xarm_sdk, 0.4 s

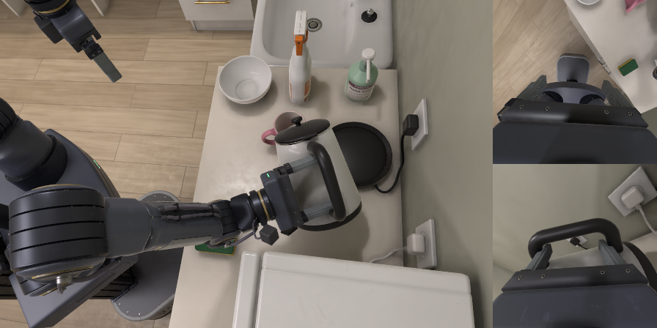R 577 -424 209, 95 -31 -1, -23 -67 -71, 92. L 378 1 368, 0 0 -100, 0 -100 0, 110. Camera 392 -547 840, 12 37 -92, 79 -60 -14
right.set_servo_cartesian([577.4, -424.5, 208.9, -90.8, -44.8, -107.7])
right.set_gripper_position(711)
left.set_servo_cartesian([377.9, 1.1, 367.8, -179.9, 0.1, 0.0])
left.set_gripper_position(850)

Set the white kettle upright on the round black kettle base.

right.set_servo_cartesian([577.1, -424.1, 212.5, -90.1, -44.2, -108.1])
right.set_gripper_position(850)
left.set_servo_cartesian([377.6, 1.3, 367.9, -180.0, 0.1, 0.0])
